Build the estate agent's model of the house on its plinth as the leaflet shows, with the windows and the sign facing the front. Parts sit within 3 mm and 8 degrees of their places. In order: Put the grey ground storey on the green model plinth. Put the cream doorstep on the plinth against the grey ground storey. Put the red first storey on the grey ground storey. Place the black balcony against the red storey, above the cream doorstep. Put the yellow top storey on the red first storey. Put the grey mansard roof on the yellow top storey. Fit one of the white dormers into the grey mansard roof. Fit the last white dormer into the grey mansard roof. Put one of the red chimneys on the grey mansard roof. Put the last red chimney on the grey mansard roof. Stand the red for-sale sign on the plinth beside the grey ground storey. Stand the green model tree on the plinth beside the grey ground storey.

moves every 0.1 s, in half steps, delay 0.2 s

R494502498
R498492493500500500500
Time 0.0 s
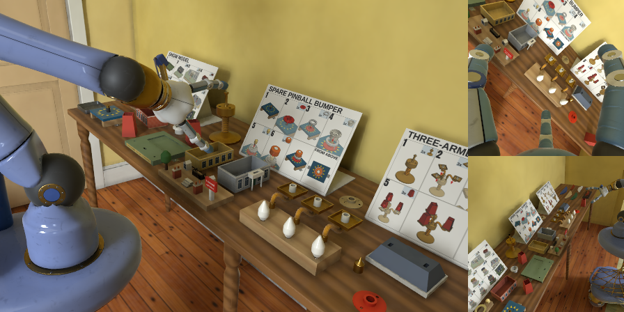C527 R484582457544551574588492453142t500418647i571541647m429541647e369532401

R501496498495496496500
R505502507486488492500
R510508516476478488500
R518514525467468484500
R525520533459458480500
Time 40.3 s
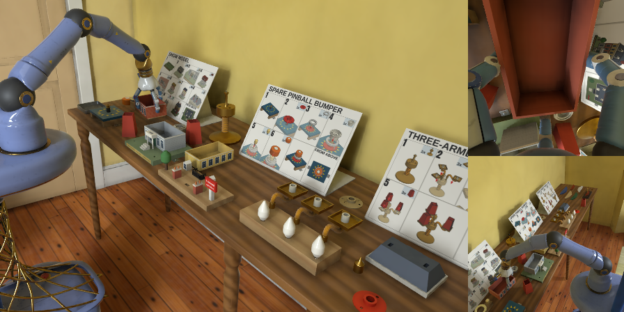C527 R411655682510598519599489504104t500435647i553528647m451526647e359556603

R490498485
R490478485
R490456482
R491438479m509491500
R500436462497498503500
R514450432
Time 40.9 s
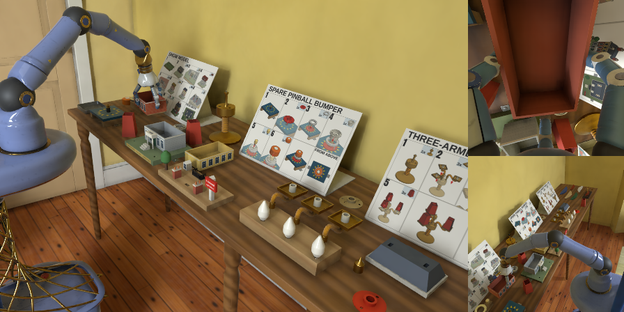C527 R411648682510598519599489504104t500434647i554527647m452526647e358553601

R529466409497496503500
R536480398497494503500
R538492394497494503500
R537498393497496503500i486484499m508492499
R537500393497496503500
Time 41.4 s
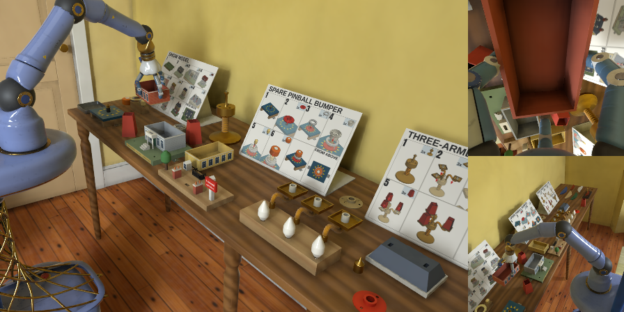C527 R418633668510597520599488507104t500434647i553527647m451526648e359542589

R539500396498494504500
R540500400500494503500
R540500400498496501500
R537502406498496501500t501516501m507491500
R533506414498496501500
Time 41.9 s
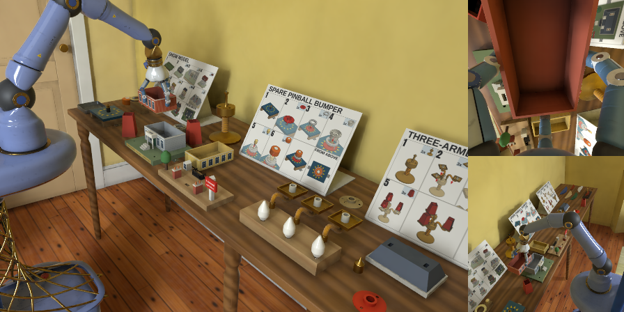C527 R429633641507598519599490513104t500434647i554527647m452526647e362536575

R531510424498496501500
R525514433500496500500t501517501
R520520448500496500500
R514526463
R507530477
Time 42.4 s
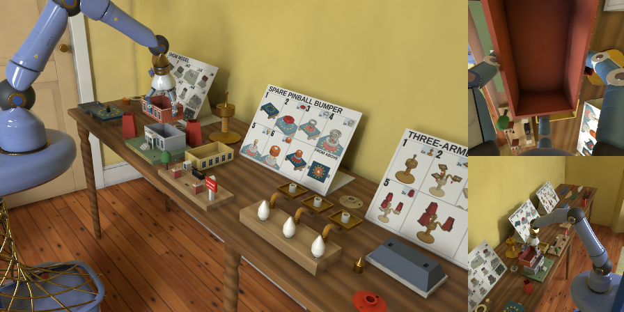C527 R439636619506598518598491517105t500434647i553527647m451525647e366534566

R500530487
R498520494
Rt501517501m506492500
R496500498t501517501
Rt501517501
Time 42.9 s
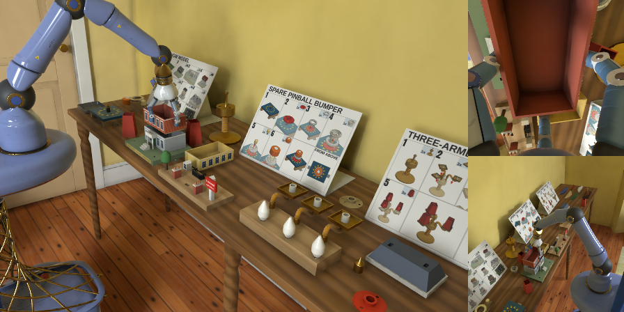C527 R441643614506598518598491518105t500434647i553527647m451525647e370536565

Rt501517501i485485500
Rt501517501
Rt501517501
R496504495t501517501i486485499
R498510494500500503500t501517501
R498512494t501517501
